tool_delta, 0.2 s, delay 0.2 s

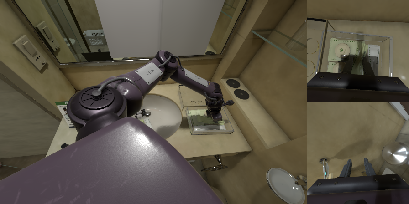R 344 611 -157, 80 58 18, -49 79 -36, 36. L 404 664 373, 42 91 1, 3 0 -100, 28. Base. Head 57 52. Camera 1497, 0 79 61, 100 0 0

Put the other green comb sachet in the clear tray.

R500500500 L502500494 B500500500
